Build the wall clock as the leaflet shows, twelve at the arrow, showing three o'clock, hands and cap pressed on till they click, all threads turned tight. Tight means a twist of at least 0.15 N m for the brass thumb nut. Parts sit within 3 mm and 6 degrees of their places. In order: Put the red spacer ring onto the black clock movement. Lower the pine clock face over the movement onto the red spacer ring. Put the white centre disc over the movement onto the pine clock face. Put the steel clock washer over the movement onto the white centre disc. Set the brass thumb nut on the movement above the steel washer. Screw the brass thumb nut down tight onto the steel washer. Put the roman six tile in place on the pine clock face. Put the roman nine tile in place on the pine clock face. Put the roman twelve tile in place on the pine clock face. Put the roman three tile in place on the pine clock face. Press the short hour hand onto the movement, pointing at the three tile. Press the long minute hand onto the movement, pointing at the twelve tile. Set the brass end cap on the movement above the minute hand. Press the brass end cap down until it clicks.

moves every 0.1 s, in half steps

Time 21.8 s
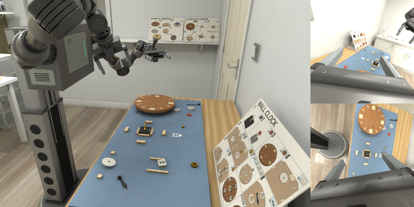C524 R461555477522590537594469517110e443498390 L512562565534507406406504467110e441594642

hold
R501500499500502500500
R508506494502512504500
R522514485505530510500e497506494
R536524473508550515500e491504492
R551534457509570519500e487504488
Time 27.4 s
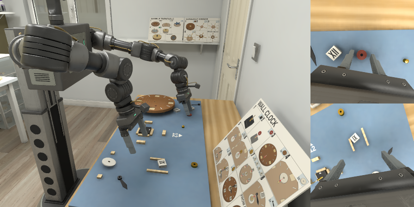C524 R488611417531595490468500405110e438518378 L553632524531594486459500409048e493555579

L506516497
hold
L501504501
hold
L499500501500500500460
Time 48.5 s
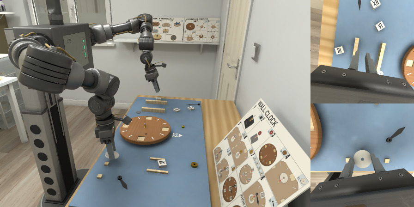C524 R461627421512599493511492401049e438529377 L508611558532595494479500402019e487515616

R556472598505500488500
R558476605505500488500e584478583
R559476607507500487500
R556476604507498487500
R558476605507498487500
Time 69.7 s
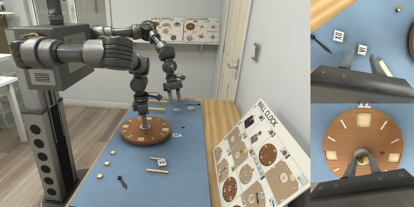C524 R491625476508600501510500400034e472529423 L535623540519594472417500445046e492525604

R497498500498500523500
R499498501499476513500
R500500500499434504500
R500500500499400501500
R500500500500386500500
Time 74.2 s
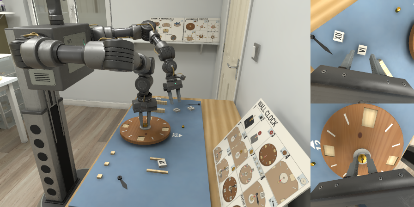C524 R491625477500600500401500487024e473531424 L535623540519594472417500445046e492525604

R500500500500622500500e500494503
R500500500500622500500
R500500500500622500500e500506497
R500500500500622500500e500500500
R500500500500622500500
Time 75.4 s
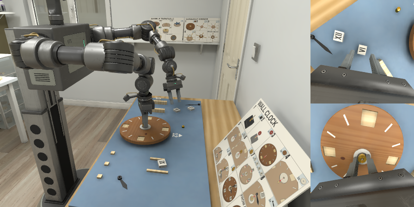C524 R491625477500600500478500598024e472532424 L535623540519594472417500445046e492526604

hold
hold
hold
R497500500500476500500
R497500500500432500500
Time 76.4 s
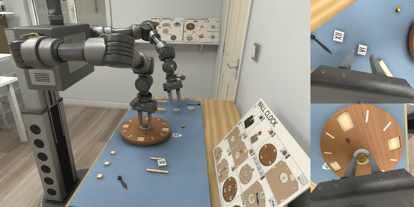C524 R491625477500600500403500523034e473527426 L535623540519594472417500445046e492526604

R500500500500378500500
R500500500500378500500
R499500499500378500500e501476514
R500500500500378500500
R500498500500380500500
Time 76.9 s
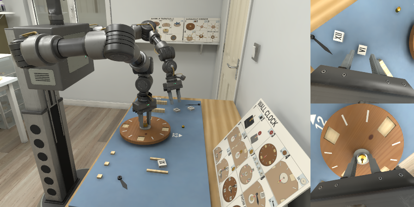C524 R491625477500600500431500428034e473521429 L535623540519594472417500445046e492525604

R499500501500380500500
R499498499500378500500e499474516
R499500499500378500500
R500498500500378500500e499488504
R500500500500378500500
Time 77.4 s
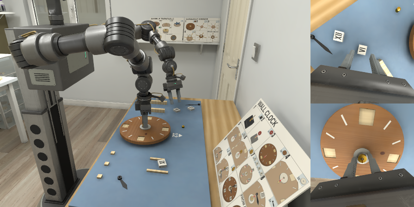C524 R490625477500600500527500404034e473516432 L535623540519594472417500445046e492526604

R500500500500376500500e500502494
R500500500500378500500
R500500500501380501500e500502497
R500500500500378500500e500502497
R500500500500378500500
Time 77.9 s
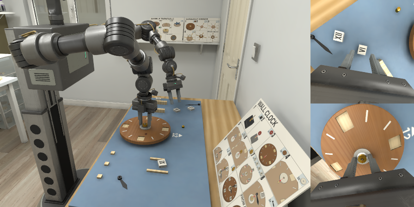C524 R491625477500600500593500464034e473517432 L535623540519594472417500445046e492525604

R500500500500376500500e500500500
R500500500500376500500
R500500500500378500500e500500497
R500498500500378500500e500502497
R500500500500404500500
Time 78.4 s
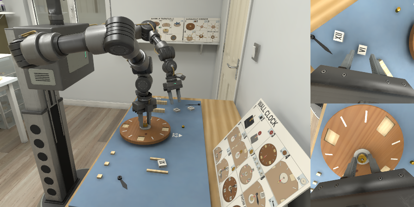C524 R491625477500600500578500562034e473516432 L535623540519594472417500445046e492525604

R499500499500446500500
hold
hold
R500500500500500500466
hold
hold
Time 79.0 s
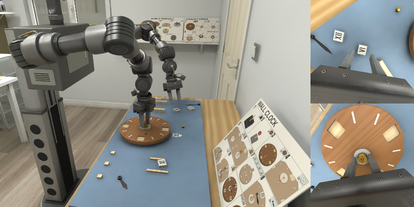C524 R491625476500600500561500579030e473516432 L535623540519594472417500445046e492525604

hold
hold
hold
R500500500500526500500
R500500500500570500500
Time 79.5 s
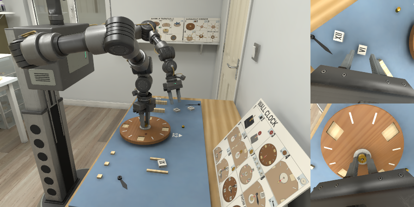C524 R491625476500600500569500572025e473516432 L535623540519594472417500445046e492525604

R500500500500606500500
R500500500500620500500
R500500500500620500500
R500500500500622500500
R500500500500624500500e500520489
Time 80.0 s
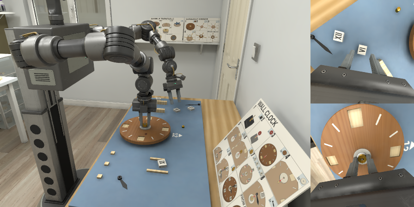C524 R491625476500600500600500490025e473522428 L535623540519594472417500445046e492525604

R500500500500624500500
R500500500500622500500
R500500500500622500500
R500500500500620500500
R500500500500620500500e498518493
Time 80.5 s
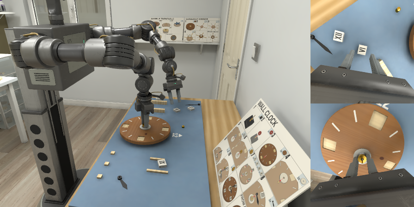C524 R491625476500600500532500405025e473528426 L535623540519594472417500445046e492525604

R500500500500622500500
R500500500500624500500
R500500500500624500500e500504497
R500500500500622500500e500500500
R500500500500622500500
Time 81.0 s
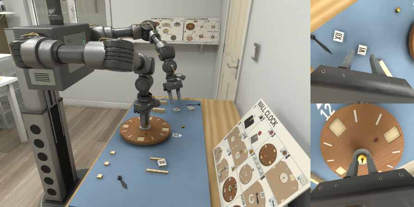C524 R491625476500600500435500424025e473531424 L535623540519594472417500445046e492525604

R500500500500624500500e500500497
R500500500500624500500e500494503 Le500498500
R500500500500622500500
R500500500500622500500e500496500
R500500500500622500500
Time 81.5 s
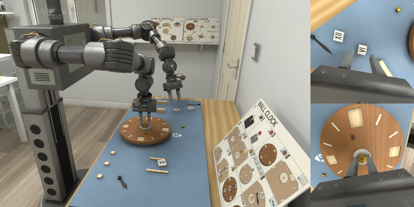C524 R491625476500600500402500518025e472532424 L535623540519594472417500445046e492525604

R500500500500622500500e501502501 Le499500501
R500500500500622500500e500496503 Le499500501
R500500500500622500500
R500500500500622500500e500508500 Le500500500
R500500500500598500500
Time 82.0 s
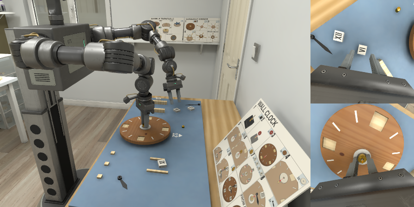C524 R491625476500600500464500593025e472532424 L535623540519594472417500445046e492525604

R500500500500556500500
hold
hold
hold
R500500500500498500510
hold
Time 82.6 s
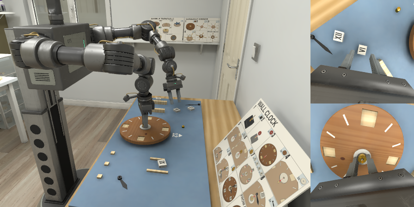C524 R491625476500600500478500598025e472533424 L535623540519594472417500445046e492525604

hold
hold
R499500501500476500500
R499500501500432500500
R500500500500396500500e502480507
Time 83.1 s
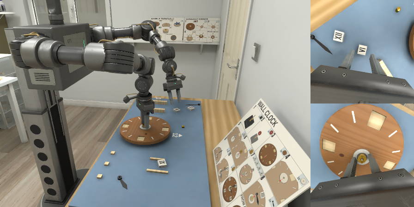C524 R491625477500600500451500587035e472532424 L535623540519594472417500445046e492525604

R499500499500380500500
R500500500500378500500
R500500500500378500500e502474510
R500500500500378500500
R500498500500376500500
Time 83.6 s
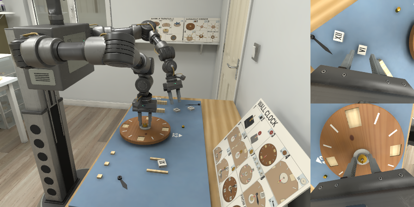C524 R491626477500600500400500502035e473526426 L535623540519594472417500445046e492525604

R497498500500378500500
R500498500500380500500e500472511
R500500500500378500500
R501500499500378500500
R500500500500376500500
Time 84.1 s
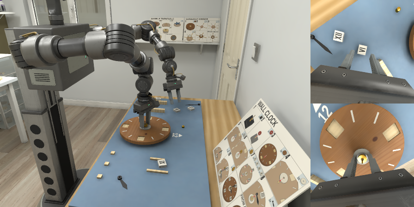C524 R491625477500600500447500415035e473521429 L535623540519594472417500445046e492526604

R500500500501378499500e501476517
R500500500501380499500
R499498499500380500500e499484507
R497500500500378500500
R499500501500378500500e500500500
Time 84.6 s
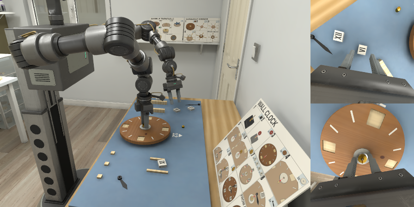C524 R490626477500600500546500411035e473517432 L535623540519594472417500445046e492526604

R500500500500376500500e500502497
R501500499500378500500
R500500500500378500500e500504497
R500498500500378500500
R500500500500378500500e500504494
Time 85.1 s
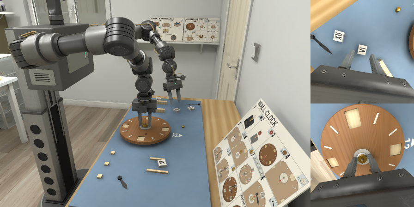C524 R491625476500600500600500495035e473517432 L535623540519594472417500445046e492525604

R500500500500378500500
R500500500500378500500
R500498500500376500500
R500498500500402500500
R500500500500448500500
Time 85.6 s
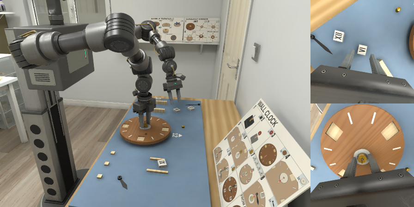C524 R491625477500600500563500577035e473514434 L535623540519594472417500445046e492526604

R500500500500484500500
hold
R499500499500500500465
hold
hold
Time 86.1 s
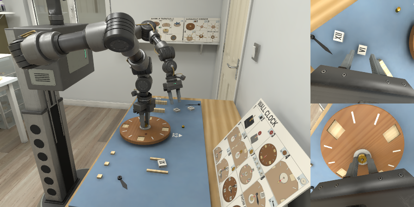C524 R491625476500600500561500579025e473513434 L535623540519594472417500445046e492526604

R500500500
hold
hold
R500500500500526500500
R500500500500570500500
R500500500500606500500
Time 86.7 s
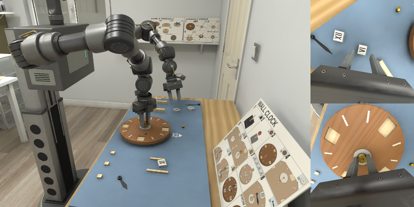C524 R491625477500600500576500565025e473515433 L535623540519594472417500445046e492526604

R500500500500618500500
R500500500500620500500
R500500500500622500500
R500500500500622500500
R500500500500622500500e499522486
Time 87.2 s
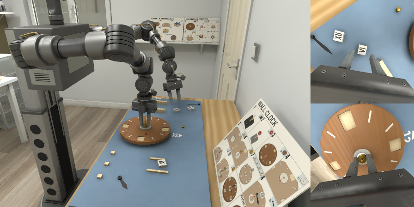C524 R491625476500600500592500460025e473521429 L535623540519594472417500445046e492526604

R500500500500624500500
R500500500500622500500
R499500501500622500500
R499500501500620500500e500518492
R499500501500622500500
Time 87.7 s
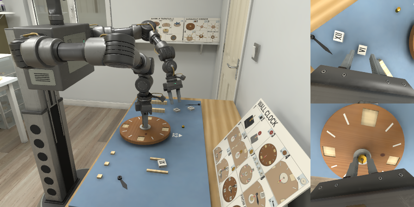C524 R491626476500600500512500401025e473527426 L535623540519594472417500445046e492525604

R499500501500622500500
R499500501500624500500
R499500501500622500500
R499500501500620500500e500504497
R499500501500622500500e500494503
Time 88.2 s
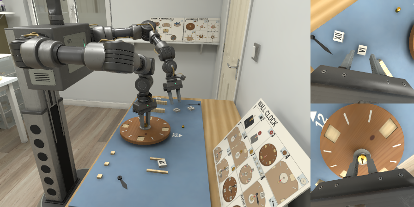C524 R491626476500600500421500439025e473532424 L535623540519594472417500445046e492525604

R499500501500622500500
R499500501500622500500e500498500
R500500500500622500500e500496503
R500500500500622500500
R500500500500624500500e500502497
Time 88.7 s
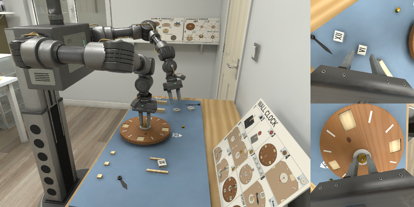C524 R490626476500600500407500538025e473532424 L535623540519594472417500445046e492525604

R500500500500622500500e500498500
R500500500500622500500
R500500500500622500500
R500500500500598500500e498514496
R500500500500554500500
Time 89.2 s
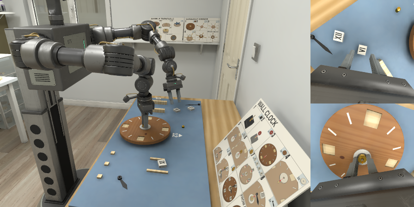C524 R490626476500600500475500597025e472534423 L535623540519594472417500445046e492526604

hold
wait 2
R500500500500500500510
R500500500500500500509
hold
hold
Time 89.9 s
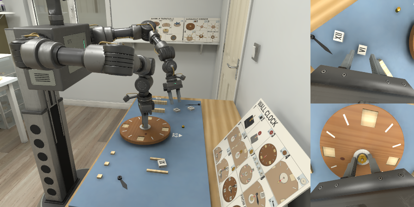C524 R491626476500600500478500598034e472534424 L535623540519594472417500445046e492526604

R500500500500474500500
R500500500500430500500
R500500500500394500500
R499500501500382500500e503476506
R499500501500380500500
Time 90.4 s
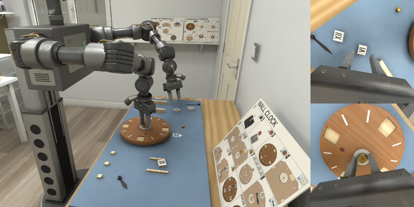C524 R490626477500600500427500569034e473532424 L535623540519594472417500445046e492525604

R500498500500378500500
R499500499500378500500e502474510
R500500500500378500500
R500500500500378500500
R500500500500380500500
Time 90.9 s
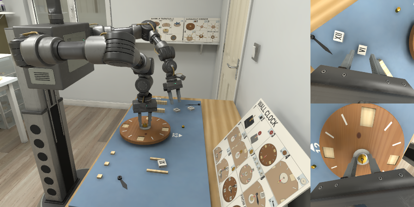C524 R490626477500600500404500472034e473526427 L535623540519594472417500445046e493525604

R500498500500378500500e501474514
R500498500500378500500
R500500500500378500500
R500500500500378500500
R499500499500378500500e499472516
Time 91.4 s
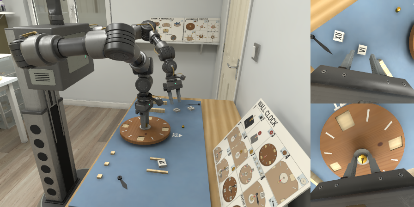C524 R491626477500600499476499403034e473520430 L535623540519594472417500445046e492525604

R500498500501378501500
R500498500501376501500e499488504
R500500500500378500500
R499502499501378499500e500506494
R500500500500378500500
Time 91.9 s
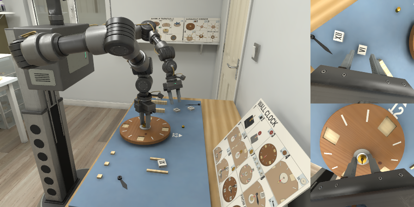C524 R491626477500600500571500430034e473517432 L535623540519594472417500445046e492526604

R500500500500380500500e500496500
R500498500500378500500e500502497
R499500501500378500500
R500500500500378500500e500504497
R500500500500376500500
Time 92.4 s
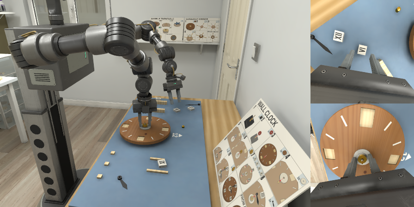C524 R491626477500600500597500526034e473517432 L535623540519594472417500445046e492526604

R499500499500378500500
R500500500500402500500
R500498500500446500500
hold
hold
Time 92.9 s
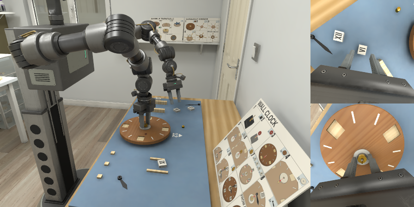C524 R491626477500600500561500579034e473515434 L535623540519594472417500445046e492526604

R500500500500502500466
hold
R500500500500500500500
hold
hold
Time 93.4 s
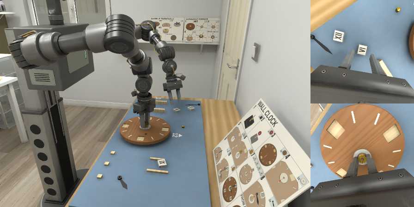C524 R491626476500600500561500579025e473515434 L535623540519594472417500445046e492526604

hold
R500500500500524500500
R500500500500570500500
R500500500500606500500
R500500500500620500500
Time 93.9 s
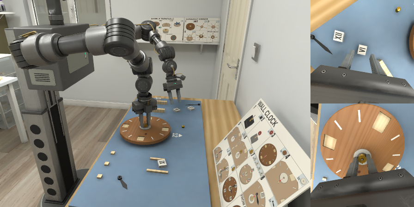C524 R491626476500600500587500549025e473517432 L535623540519594472417500445046e492526604

R500500500500620500500
R500500500500622500500
R500500500500622500500
R500500500500622500500
R500500500500620500500e500520489
